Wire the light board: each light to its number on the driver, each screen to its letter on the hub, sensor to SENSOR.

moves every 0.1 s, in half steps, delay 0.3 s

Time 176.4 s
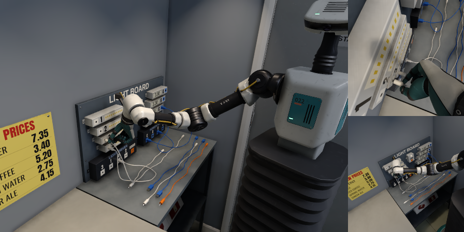C522 R438627472433570475535559573000t515536624i516556625m506544574r490540565l479539559e531603495

R490488507t504528487i506471484m500500497r500500497
R487490505t504526488i506472485m500500497r500500497l500500498
R482492505t504521491i505475488m500500497r500500497l500500498
R480490504t504516494i504480492m500500497r500501498l500501498
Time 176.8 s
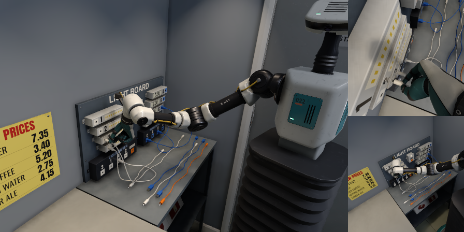C522 R438626472434571475535558573000t515539623i516555625m506544570r490540561l479539555e531602494

R475490506t503511496i503485494l500501499
R473492506t503505499i502489497r499502500l500501501
R479494504t502503500i502491498m500500502r499501502l500500502
hold
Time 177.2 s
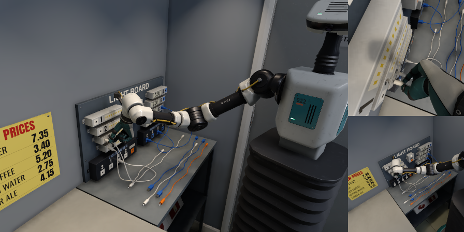C522 R437626473434571475536558573000t513540623i516557626m506544567r491540558l479540553e530602493

Rt507507499i502488496m500500503r500500502l500499502
hold
Rt508508498i502487495r500500501
R495500498t508506499i501489496r500500501
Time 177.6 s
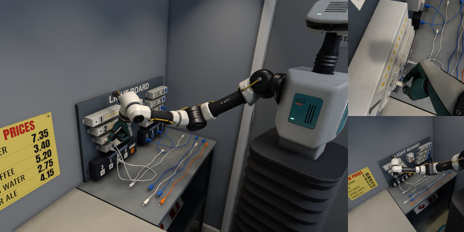C522 R435625474434571475535558573000t507539623i516558627m506544568r490541560l478540555e529601492

R501500494t508499500i501496498m500500502r500500502l501500502
R503498493t508491501i500505499m500499504r500499503l500500503
Rt507489501i499508499m500499504r500498503
R502496495t506490501i499508499m500500503r500499503l500500502
R509496495t501495501i499505500
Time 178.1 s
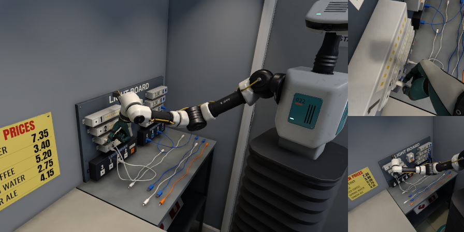C522 R436625473433570476535558573000t509537623i516559626m506544570r490541562l479539557e529601493

R516494494
R520496494i500500501
R524496491t500501500
R529498489
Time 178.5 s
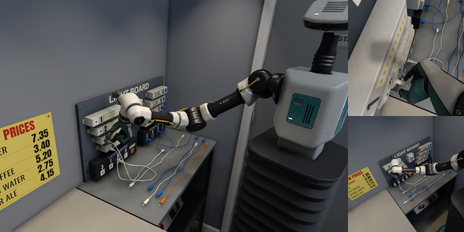C522 R436626472433570476535558573014t516527624i515567625m506544574r490540566l478539559e530602493

R525496489
R516496494
hold
hold
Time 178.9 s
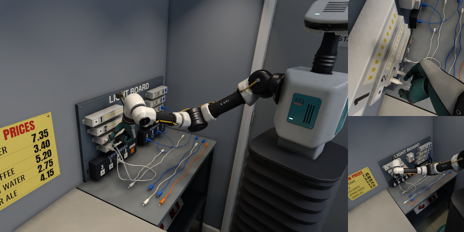C522 R440626470433570476535559573013t515527625i515567626m506544574r490540566l478539559e531603495

hold
hold
hold
R501496498
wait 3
